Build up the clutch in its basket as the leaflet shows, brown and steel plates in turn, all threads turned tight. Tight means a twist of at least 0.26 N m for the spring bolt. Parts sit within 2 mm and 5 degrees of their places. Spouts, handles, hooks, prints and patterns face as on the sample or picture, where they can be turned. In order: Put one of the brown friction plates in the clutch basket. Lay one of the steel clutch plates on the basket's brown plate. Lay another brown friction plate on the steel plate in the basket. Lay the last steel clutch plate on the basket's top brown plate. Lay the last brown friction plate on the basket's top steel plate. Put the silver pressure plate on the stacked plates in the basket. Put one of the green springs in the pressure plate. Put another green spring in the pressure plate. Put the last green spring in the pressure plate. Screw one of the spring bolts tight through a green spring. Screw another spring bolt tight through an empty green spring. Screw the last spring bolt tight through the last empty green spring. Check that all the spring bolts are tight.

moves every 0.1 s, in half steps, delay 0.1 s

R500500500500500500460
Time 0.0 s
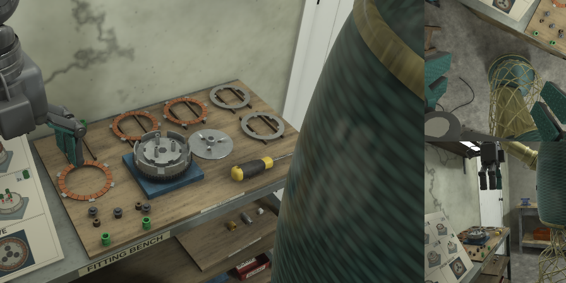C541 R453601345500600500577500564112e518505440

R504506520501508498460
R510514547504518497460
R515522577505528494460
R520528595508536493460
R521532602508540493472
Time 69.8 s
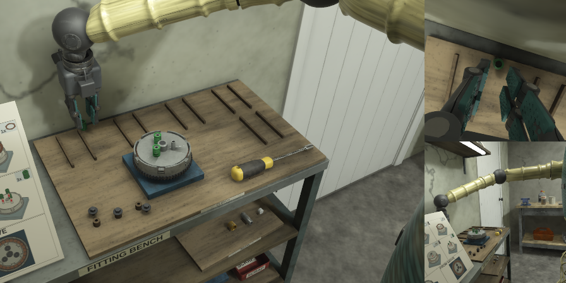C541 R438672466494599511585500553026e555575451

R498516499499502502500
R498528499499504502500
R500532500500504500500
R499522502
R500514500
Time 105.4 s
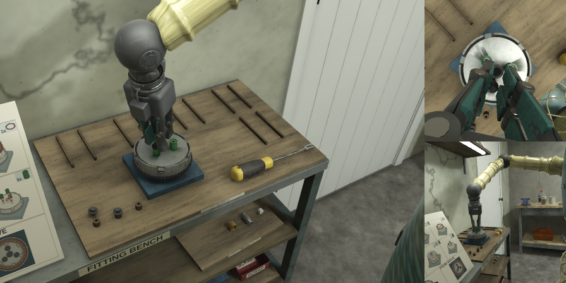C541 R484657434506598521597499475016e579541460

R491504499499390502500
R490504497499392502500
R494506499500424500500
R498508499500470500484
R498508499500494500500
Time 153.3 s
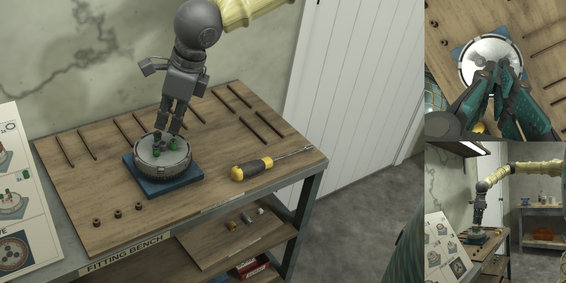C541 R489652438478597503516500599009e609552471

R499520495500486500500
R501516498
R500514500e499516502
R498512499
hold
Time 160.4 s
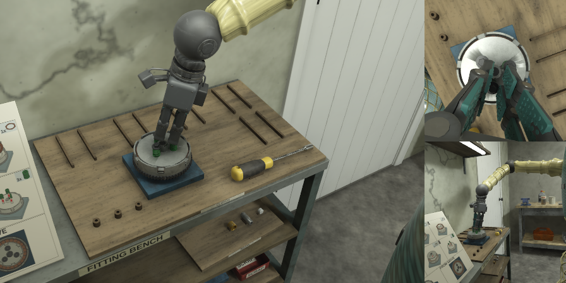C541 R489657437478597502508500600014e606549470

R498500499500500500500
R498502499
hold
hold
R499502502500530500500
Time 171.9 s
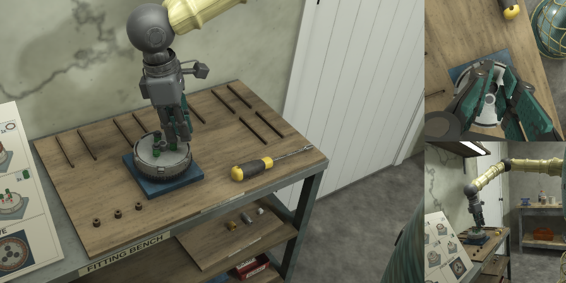C541 R494656437523597502513499401016e586547464

R495500509499384502500
R495498509499384502500
R494500506500382500500
R491500504500384500500
R489498503500388500500e527500509
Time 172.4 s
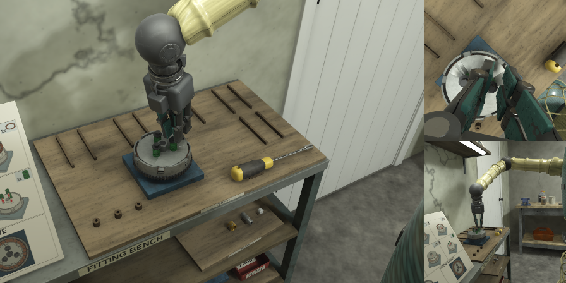C541 R493656439508598520595499467016e589544464

R490498501499390502500
R491500499499392502500
R492500498500398500500
R492500493500402500500e516464496
R492502493499408502500e498438483
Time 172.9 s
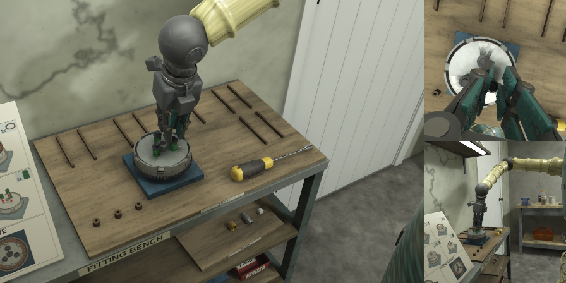C541 R490656439487598517579500561016e596541466

R492500493499412502500e508458491
R497502494500416500500e520500505
R499504495500418500500
R499504495499428502500
R499506495500460500500
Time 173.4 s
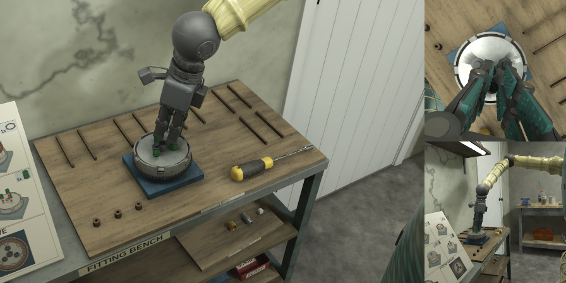C541 R489657438478598503514501599016e601538466

R499506497500488500484
hold
R500502500
hold
hold
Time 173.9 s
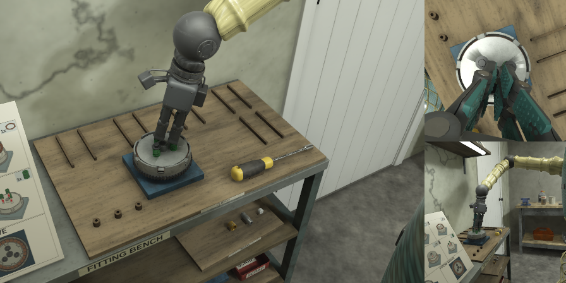C541 R489658437478598501508500600009e601539467

hold
R501502503500530500500
R501504505500560500500
R503504506500576500500
R504504505500582500500
R504504505501586498500e471492490
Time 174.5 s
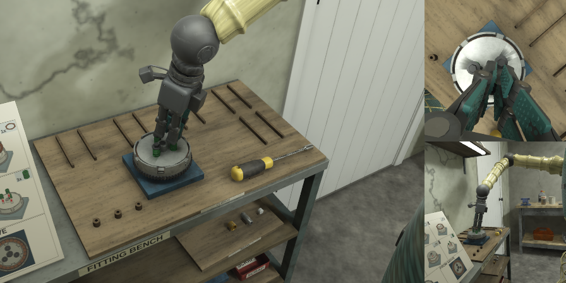C541 R490658439481597512557500582009e596535464

R507504504499592497500
R507504504500598500500
R508504502500602500500
R509504501500606500500
R510504499500608500500
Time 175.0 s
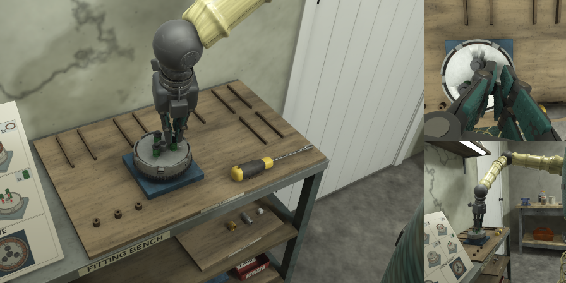C541 R492658440500598522600500504009e586534461

R511504497500614500500
R510504494501620498500
R509504492501620498500e479516497
R506504490501620498500
R504504489501618498500
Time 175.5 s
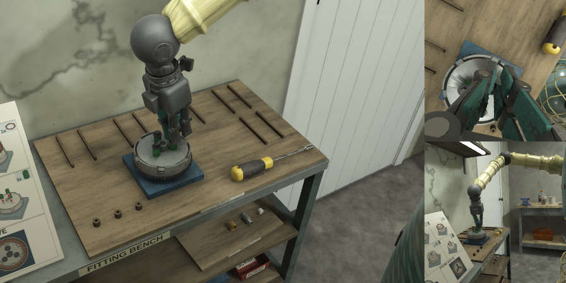C541 R494658438520597510549499413009e581536459

R503504488503618499500
R501504487503620499500
R498504487501620498500
R495504488501618498500
R494504490501618498500
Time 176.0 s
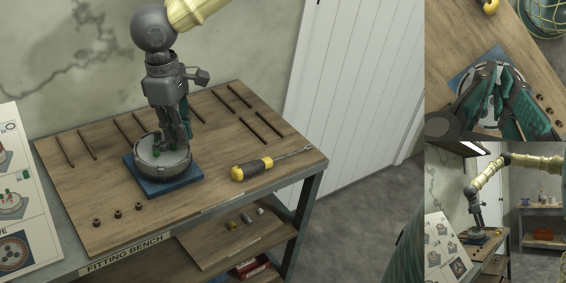C541 R494658436519597487444499417009e583536460

R492504491501620498500
R490504494499618497500
R489504496499614497500
R489504498501612498500e503450483
R489504498501610498500e488440472
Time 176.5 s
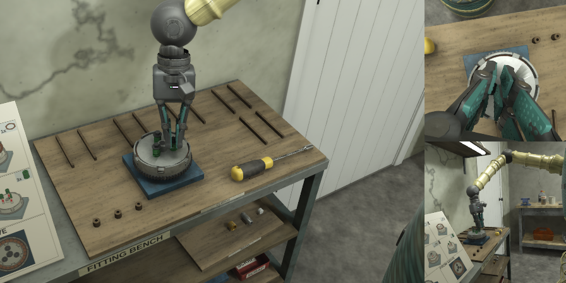C541 R492658434497597477401500512009e588528459

R491504499499592497500e483442469
R495504501499568497500
R497504501499542497510
R498504499498518499507
hold
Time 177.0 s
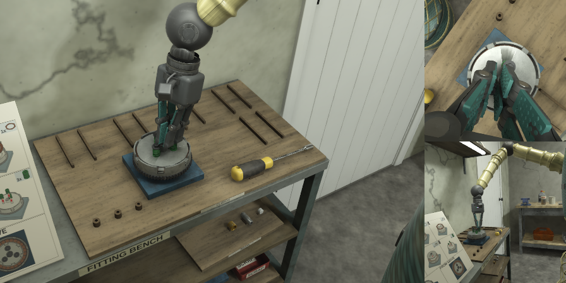C541 R490658435486597482421500562009e584517453

hold
hold
hold
R502500497500476500500
R506494494500434500500
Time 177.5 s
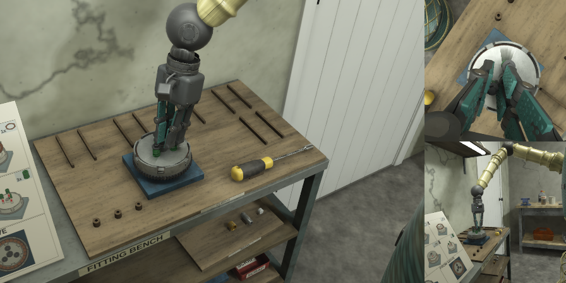C541 R490658435487597481417500556016e585519454

R509492496500402500500
R509492501500392500500
R509494501500390500500
R509496501500386500500
R508500502500384500500
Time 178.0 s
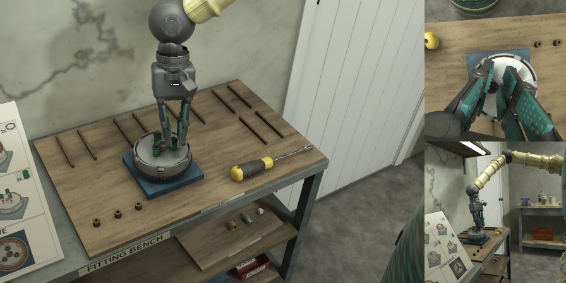C541 R493656435509597479408500461016e587533461

R509502505500384500500
R507500508500384500500
R504500509500384500500
R502500508500384500500
R499498509500384500500
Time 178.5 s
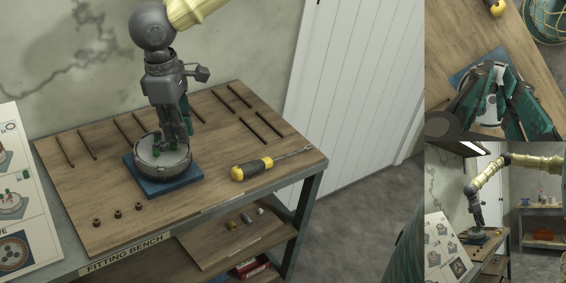C541 R494657437523597498493500400016e582537460

R497500510500384500500
R495500509500386500500
R493500508500384500500
R494498506500384500500
R493500505499384502500
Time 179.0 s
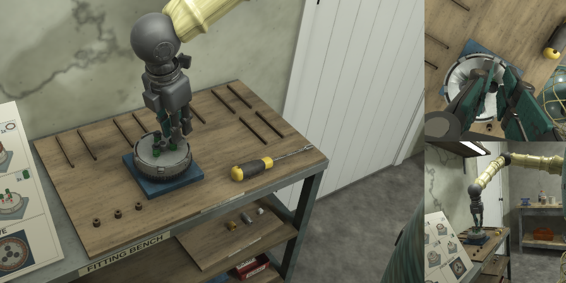C541 R493656439512597519586499449016e583536460

R491500504499388502500
R491500499500392500500
R490500497500396500500
R490500497500396500500
R493500496500402500500
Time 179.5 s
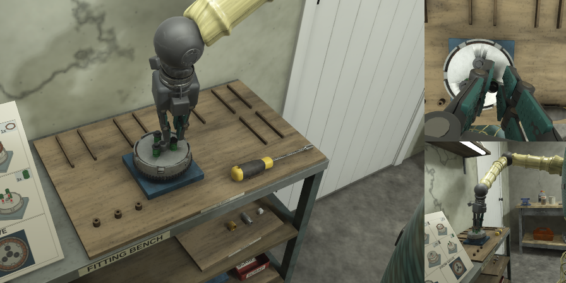C541 R490656439490598519588500548016e592535463

R494502494499410502500
R495502493499412502500
R497504494500414500500
R497504494500418500500e525524512
R497504494500432500500
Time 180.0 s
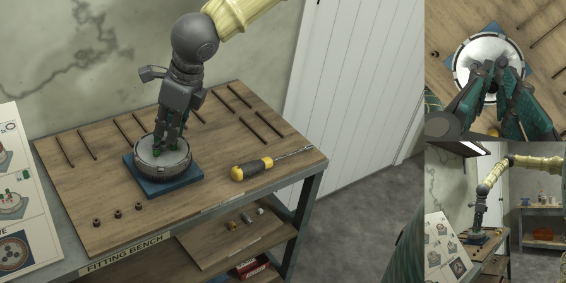C541 R489657438479598505525500597016e600539466

R499506497500464500500
R500506500500490500484
hold
hold
hold
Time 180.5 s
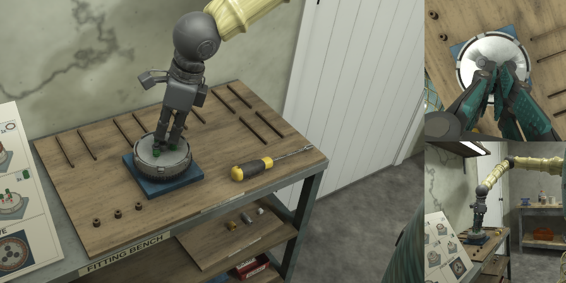C541 R489658437478598501508500600009e601541467

hold
hold
R501504503500530500500
R501504505500558500500
R501504505500574500500
R503504506500584500500e471492490
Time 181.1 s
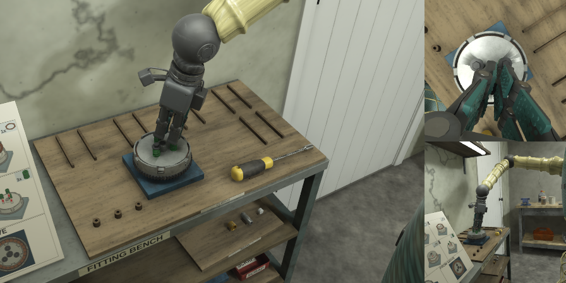C541 R489658438480598509542500591009e598538466

R505504507500590500500
R506504506500594500500
R507504504501598498500
R508504502501604498500
R509504501500608500500e467504490
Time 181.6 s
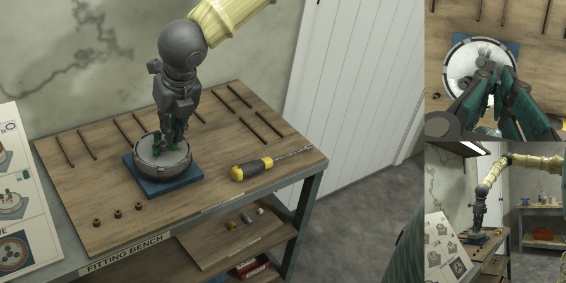C541 R491658440495598521597499523009e589535462

R510504499500610500500e470510492
R511504497501610498500e470510492
R510504494501614498500
R508504493503614499500
R508504491503614499500
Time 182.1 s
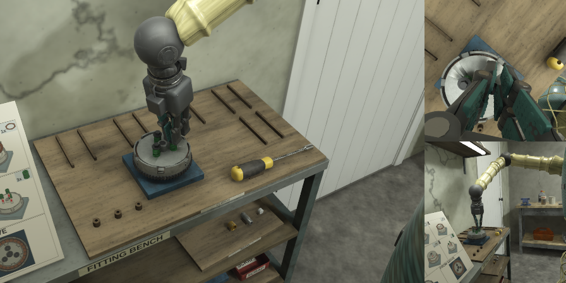C541 R494658439517598514569499428009e582538460

R506504490503614499500
R504504489501612498500
R502504489501614498500
R500504488501614498500
R497504489501612498500
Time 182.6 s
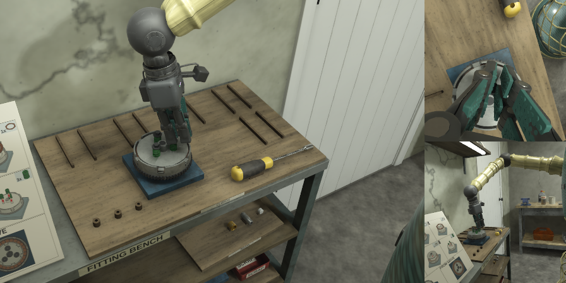C541 R494658436521597492471499404009e583539461

R496504491501608498500
R494504490501600498500
R495504493501580498500
R496504495501556498500
R496504495499544497500
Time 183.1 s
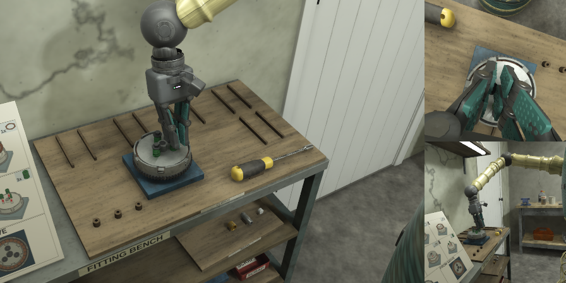C541 R493658435510597480411500454009e587536462

R497504498498542499500
R497504498500540500500
R497506498501540498500
R497504498501540498500
R497504498500540500500
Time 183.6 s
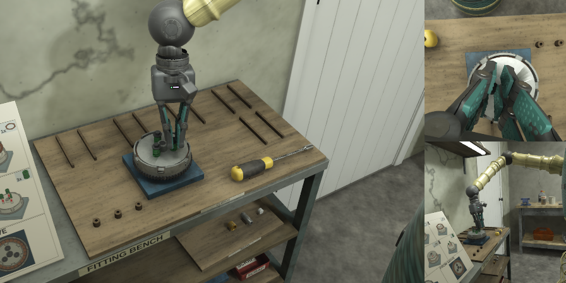C541 R492658435503597477401500487009e589533461

R497504498498540499500
R497504498498540499500
R495504497501540498500
R497504498501536498500
R498504496498522499500
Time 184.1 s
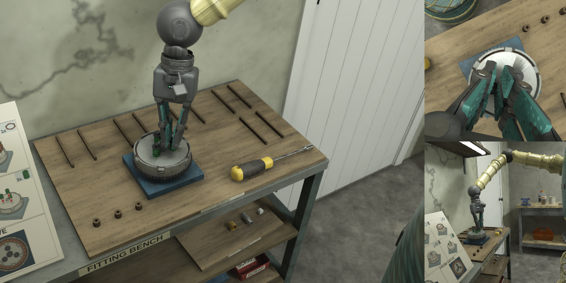C541 R491658435495597478402500522010e589529460

R499504497498510499500
hold
R499504497
R499504497500502500510
R499504497500500500506
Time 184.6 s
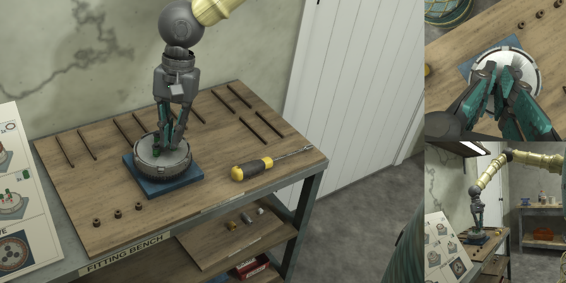C541 R491658435494597478403500526013e589528460

hold
hold
hold
R498490499
R498480499500498500500
R496478495500480500500
